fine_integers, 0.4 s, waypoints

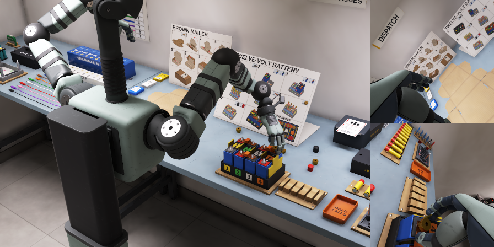R 495 -291 127, 1 -1 -100, -54 -84 0, 33, tips 13 16 105, 20 62 105, 5 61 105, -8 34 55. L 435 360 400, 0 0 -100, -100 0 0, 81, tips 13 10 103, 18 -89 104, 3 -89 105, -11 -90 102. Base. Camera -822 -1018 1087, 66 57 -50, 63 -78 -6
49523,-29109,12662,30114,-8782,120,3302,1265,1589,10451,2036,6178,10521,508,6124,10494,-824,3390,5533,43482,35974,40021,22196,-22195,-9,8060,1262,1030,10331,1773,-8901,10426,338,-8950,10526,-1054,-9013,10209,0,0,0

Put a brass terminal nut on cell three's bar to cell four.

49579,-29285,14847,30198,-8485,110,3091,1265,1789,10451,2008,6089,10517,505,6160,10469,-823,3395,5557,43420,35999,40038,22196,-22196,1,8060,1262,1030,10331,1773,-8901,10426,338,-8950,10526,-1054,-9013,10209,2,-5,1
